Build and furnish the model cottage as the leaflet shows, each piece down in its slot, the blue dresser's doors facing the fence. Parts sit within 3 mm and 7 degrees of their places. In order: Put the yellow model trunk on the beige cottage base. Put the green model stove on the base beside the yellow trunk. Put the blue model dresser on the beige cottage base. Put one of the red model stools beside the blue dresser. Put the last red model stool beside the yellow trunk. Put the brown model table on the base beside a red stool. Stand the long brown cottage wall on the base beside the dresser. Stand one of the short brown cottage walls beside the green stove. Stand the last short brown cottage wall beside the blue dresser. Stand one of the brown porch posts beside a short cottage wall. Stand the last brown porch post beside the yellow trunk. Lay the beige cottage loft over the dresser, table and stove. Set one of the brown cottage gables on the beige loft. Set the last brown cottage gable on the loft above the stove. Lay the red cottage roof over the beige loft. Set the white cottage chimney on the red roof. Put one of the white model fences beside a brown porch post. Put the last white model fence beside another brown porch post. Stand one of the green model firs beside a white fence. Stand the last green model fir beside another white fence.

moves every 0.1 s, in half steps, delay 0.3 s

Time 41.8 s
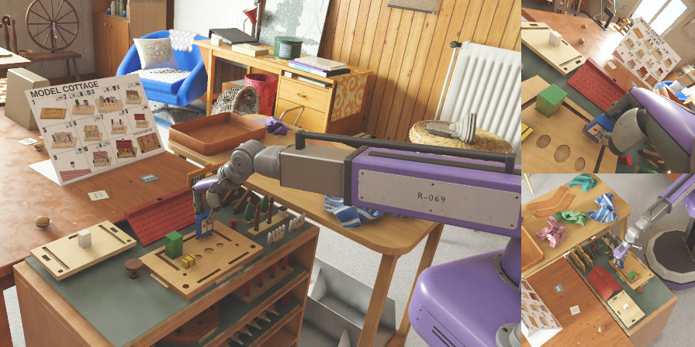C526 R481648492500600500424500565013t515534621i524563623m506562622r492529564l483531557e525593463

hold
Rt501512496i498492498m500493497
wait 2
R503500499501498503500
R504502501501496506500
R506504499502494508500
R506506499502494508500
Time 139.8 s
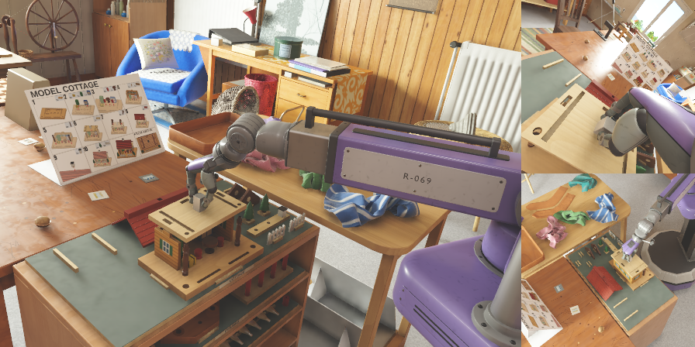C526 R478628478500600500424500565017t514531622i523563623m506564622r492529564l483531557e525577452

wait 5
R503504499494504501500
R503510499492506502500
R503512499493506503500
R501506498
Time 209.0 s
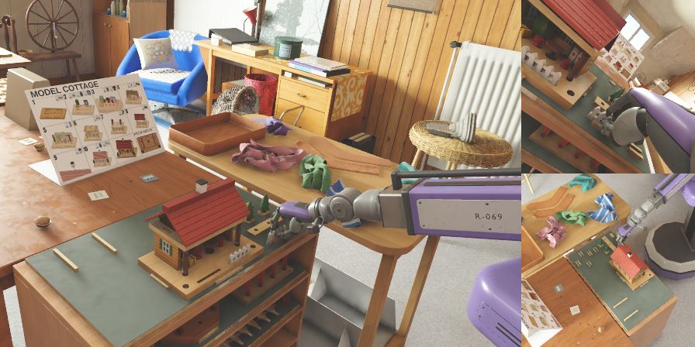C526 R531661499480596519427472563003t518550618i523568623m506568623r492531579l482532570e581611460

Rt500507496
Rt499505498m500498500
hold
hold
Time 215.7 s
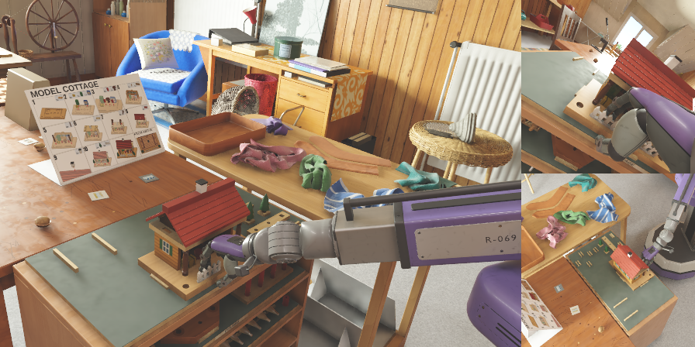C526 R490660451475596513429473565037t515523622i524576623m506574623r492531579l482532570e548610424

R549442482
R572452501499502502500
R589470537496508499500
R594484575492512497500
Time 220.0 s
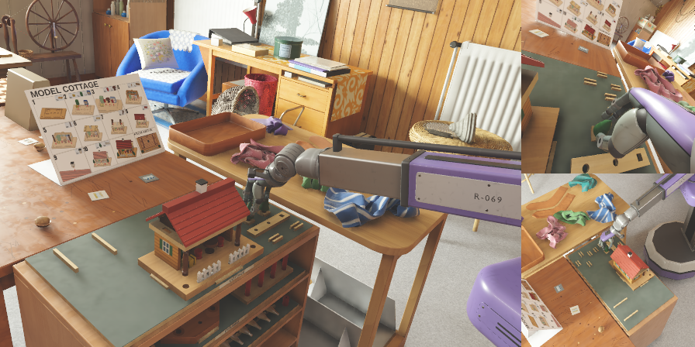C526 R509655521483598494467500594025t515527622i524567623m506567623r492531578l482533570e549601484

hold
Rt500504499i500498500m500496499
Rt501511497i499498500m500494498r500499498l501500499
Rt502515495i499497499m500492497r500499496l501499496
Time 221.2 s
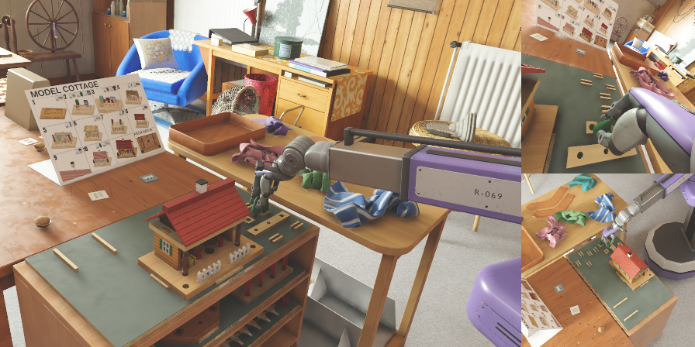C526 R516648517483598495469500595015t516532622i524561623m507563623r492530572l483531563e554595480

R494478386498526499500r500499496
R468482395498520499500r500500496l501501498
R455498421498512499500
R454520454
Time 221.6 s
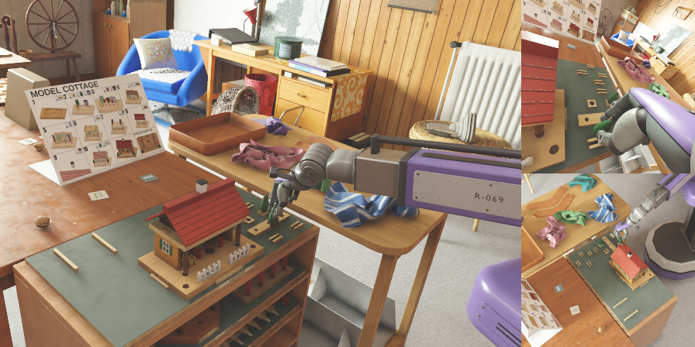C526 R525643498482598498486499599015t515532622i524561622m506563623r492528568l483530559e563591461

R461534486r500500497
R468534504
R477522509500500500500
R488510506
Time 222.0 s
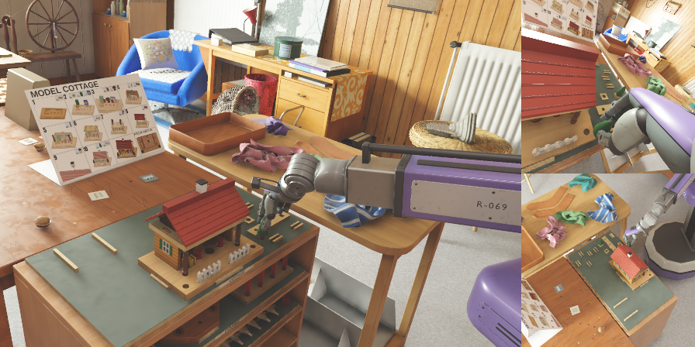C526 R517645484483598499493500600015t515532622i524561622m506563623r492528565l484531557e554590447

hold
R503498499
hold
hold
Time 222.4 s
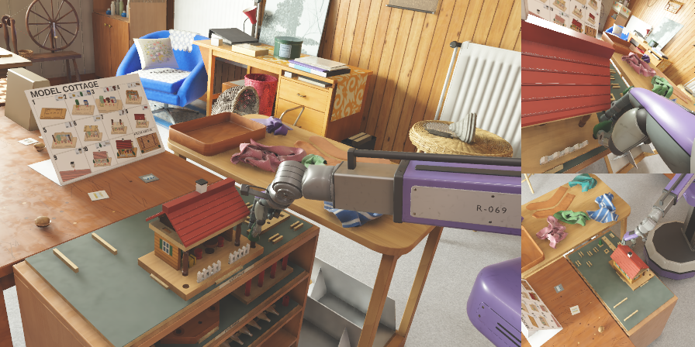C526 R512649486483599499493500600015t515532622i524561622m506563623r492528564l484531556e549595448

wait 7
R503500499501500498500
R501504498502500497500
R501506498
R501506498
R502506501
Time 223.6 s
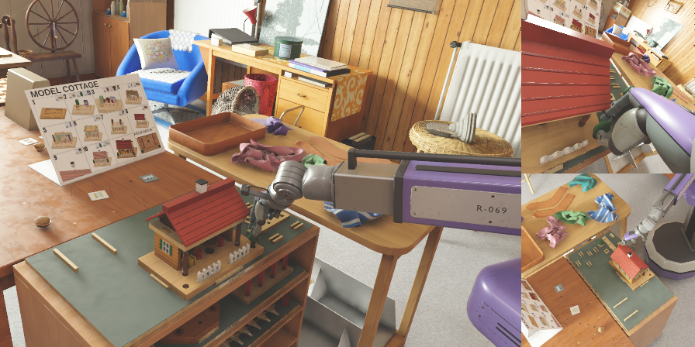C526 R513649486483599499493500600015t515532622i524561622m506563623r492528564l484531556e549595448

R502508501
R502512501
R503512499
R503508499
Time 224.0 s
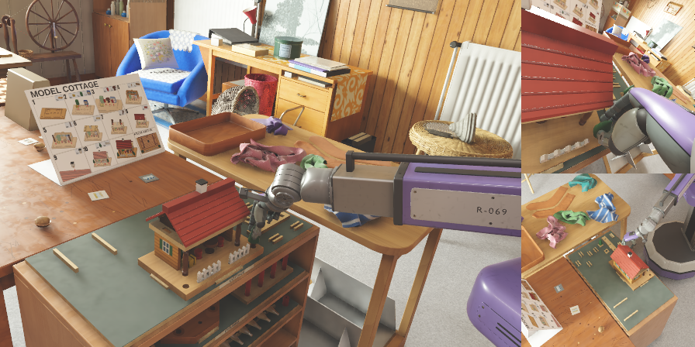C526 R512651485484599500493499600015t515532622i524561622m506563623r492528564l484531556e548596447

hold
Rt499516494m500490496l500500501
hold
hold
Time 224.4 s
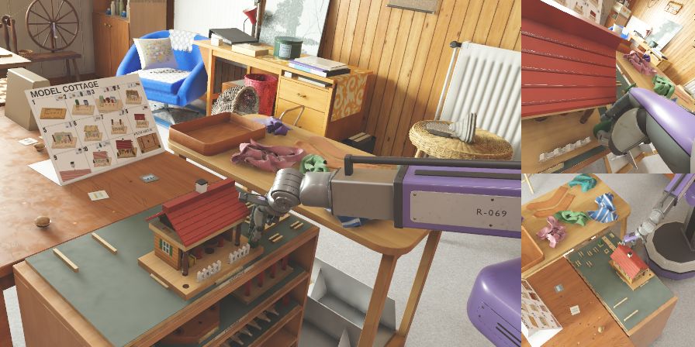C526 R513653485484599500493499600015t515532622i524561622m506563623r492528564l484531556e548598447

hold
Rt500508497i499497499m500495498r500500499
Rt501500500i500501500m500499500r500500501l501500500
Rt500499500m500501500r500500501l501500500
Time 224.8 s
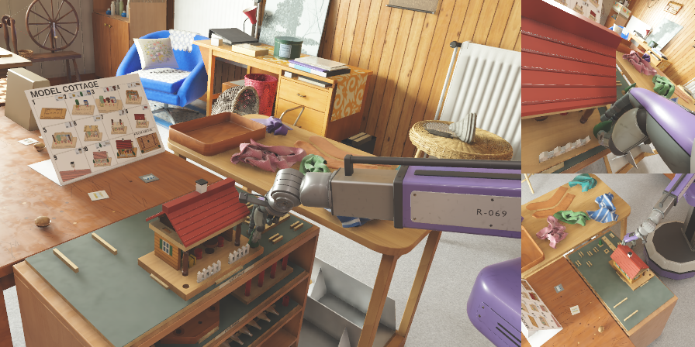C526 R513653485484599500493499600015t515532622i524561622m506563624r492528564l483531556e548598447

Ri500501500r500500499l500500499
Rt499500500i500501500m500501500r500500499l499500500
Rt500499500i500501500m500501500l499500500
Rt500496500i500504500m500504500l500500501
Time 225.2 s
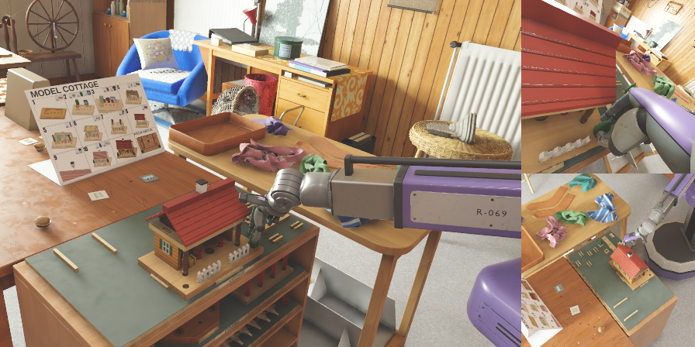C526 R513653485484599500493499600017t515530622i524562622m506564624r493528565l483531556e548598447

Rm500504499
Rr500500503l501500502
Rt500500499r499501506l500500507
Rm500499500l500499508
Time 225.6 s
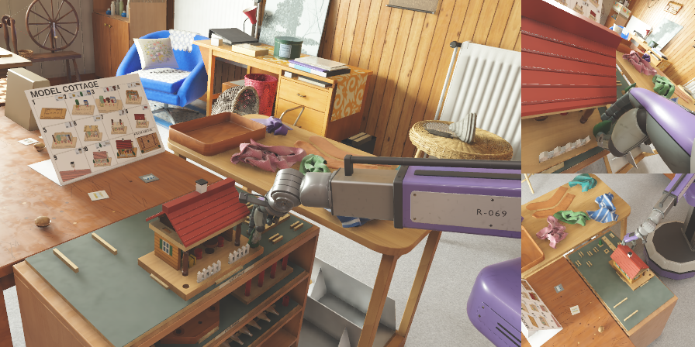C526 R513653485484599500493499600023t515528623i524565622m506567624r493528564l482531556e548598447

Rm500499500r499502509l500501509
Rl500501504
Ri500501500r499502506l500501503
R503486499l500501502
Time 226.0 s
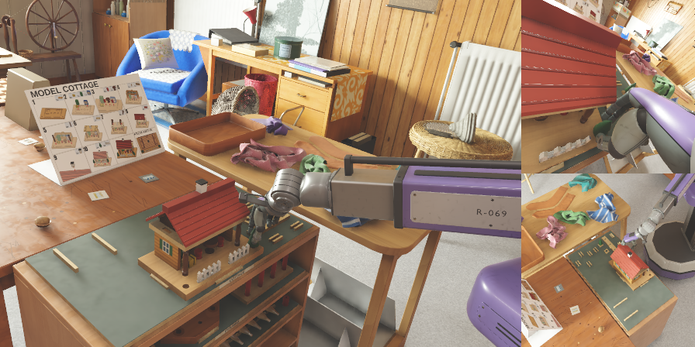C526 R513653485484599500493499600025t515527622i524567622m506568623r492529570l482530563e548598447

R507466500r500501502l500501505
R518444495
R537428485l500501502
R549434500500504500500l500501501
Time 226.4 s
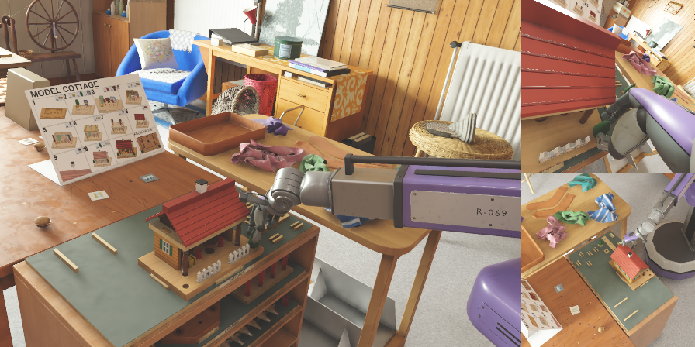C526 R513652485484599500493499600025t515527622i524567622m506568623r491531577l482531567e549598447

R547458537500510500500
R538480572500522500500l500500501
R530494586500534500500
R522498591500546500500
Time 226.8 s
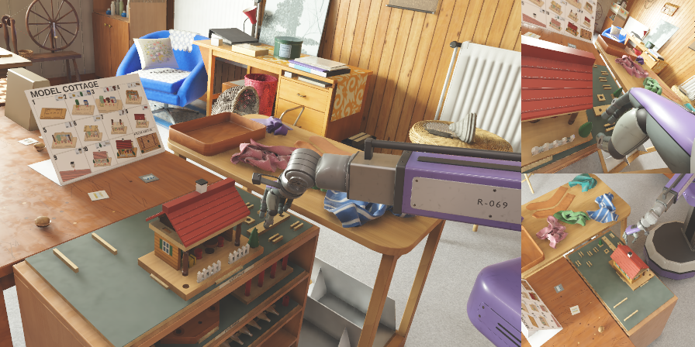C526 R520639485484599500495499600025t515527622i524568622m506568623r491532578l482532570e555588446

R517500595500554500500
R510498599502558501500
R500500599502558501500
R491500594502554501500
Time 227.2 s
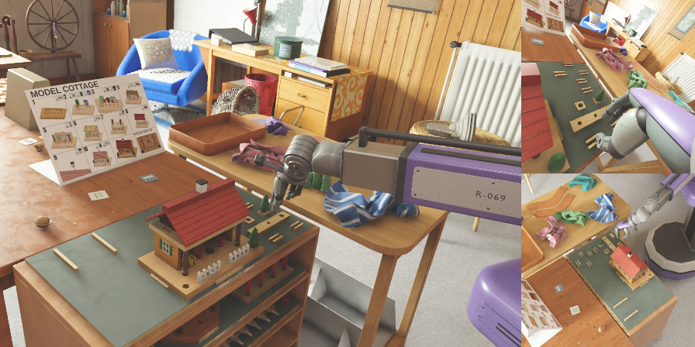C526 R525638502484599503519500598025t515527622i524568622m506568623r491532578l482532570e554586457

R486500587502546501500
R482504575500534500500
R482512565500522500500
R485522550500512500500
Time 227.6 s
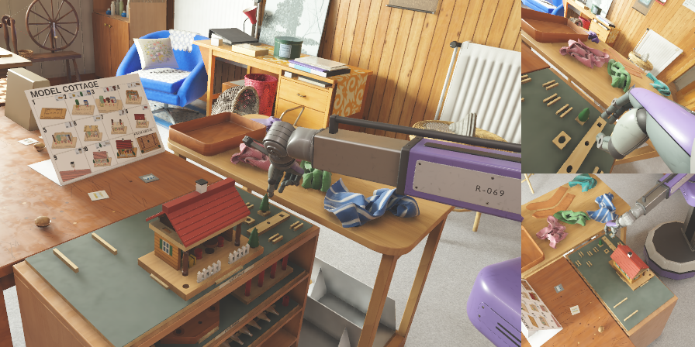C526 R525639522486599509554500584025t515527622i524568622m506568623r491532578l482532570e542587475

R490530529
R496524512
R501512503
hold
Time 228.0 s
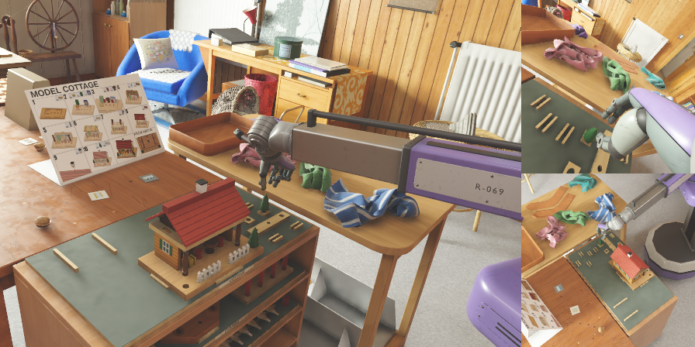C526 R521642534487599511566500575025t515527622i524568622m506568623r491532578l482532570e533589489

hold
hold
hold
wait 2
R503502499t500501501m500499500
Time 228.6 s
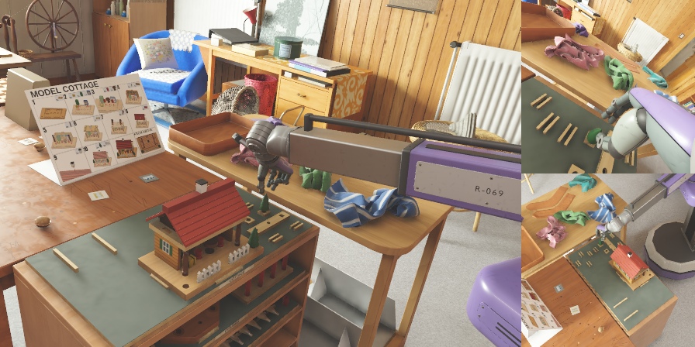C526 R520645535487599511566500576025t515527622i524568622m506568623r491532578l482532570e532592490

R504508501t500503499i500501500m500498499
R504518501t501508498i499499500m500495499r500499497l501500498
R503528499t499500500i500500501m501500500r500500499l500500501
R501532498t500501500i500501500m500499500l500500501
R501532498t499496501i500499500m500503500r500500501
R503526499i500499500
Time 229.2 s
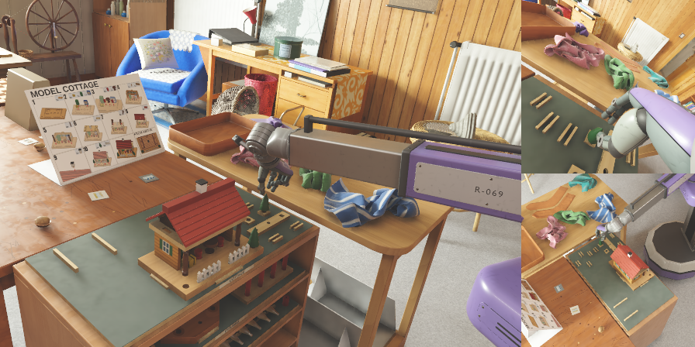C526 R521647535487599511566500576022t515530621i524568622m506566622r492531578l482532570e532594490

R503522499m500502500
hold
R503502499
hold
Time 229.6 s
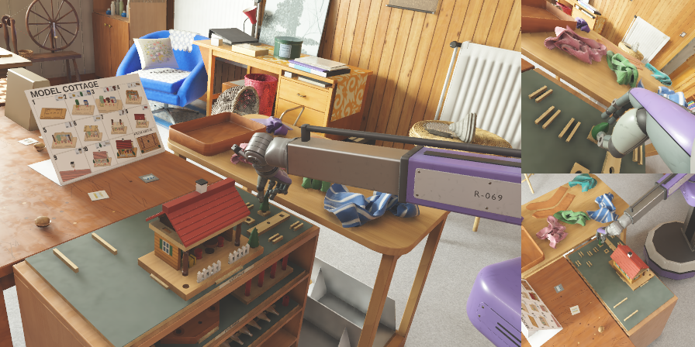C526 R521653535487599511566500576023t515529621i524567623m506567622r492531578l482532570e532600490

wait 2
Rt500501501i500497500
Rt500504500i500494499m500496500
Rt500505500i500493499
Rt500505500
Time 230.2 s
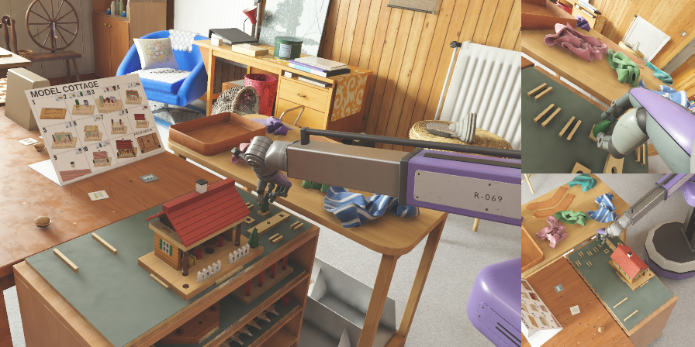C526 R521655535487599511566500576024t515528622i524567623m506567622r492531578l482532570e532601491

Rt501500500i500501500
Rt501505498i499500500r500500499l501500500
Rt501511496i499497499m500496498r500499496l501500497
Rt501515494i499493498m500494497l502499496
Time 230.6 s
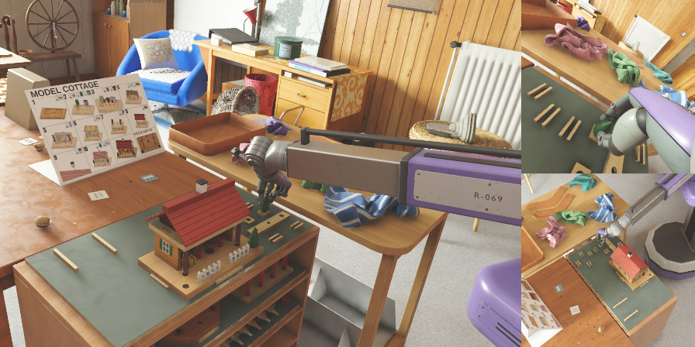C526 R521655535487599511566500576017t515531622i524561623m506565623r492531578l482532570e532601491

R501494498t501511497i499494499m500494498r500499496
R501478498i499494499r500499496l502499496
R502456497r500499496l501499496
R505430489r500499496
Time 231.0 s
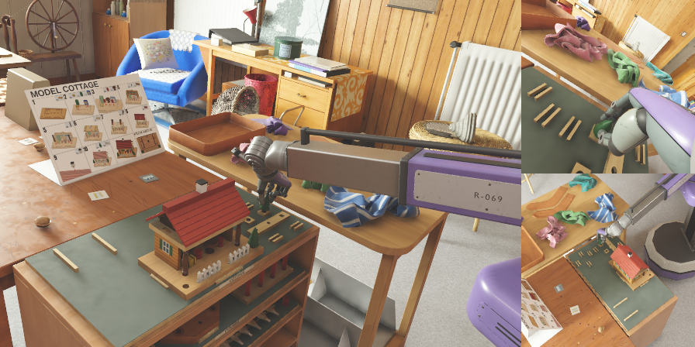C526 R521655535487599511566500576015t515533621i524562622m506564622r492531576l483531567e532601491

R508416474t501511496r500499496l501499496
R515420440500502500500t501512496r500499496
R518436408t501513495m499494498r500499496l501500497
R517462383500506500500r500499496
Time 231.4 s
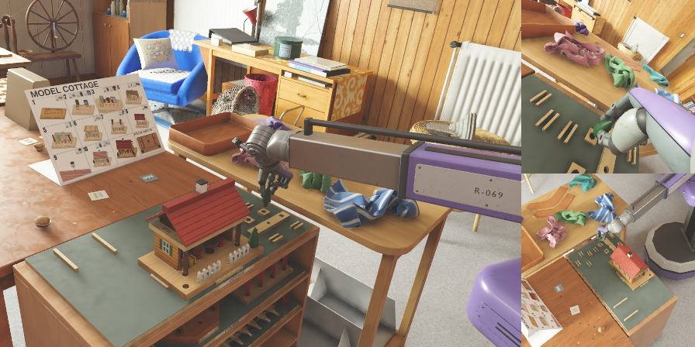C526 R521645533487599511566500575015t515533622i523561623m506564622r492529572l483530563e532594490

R510482376500508500500t501513495m500493497r500499496l500501499
R503498373500508500500i499494498r500500496l500501499
R495504370500508500500
R485506373498510499500l500501499
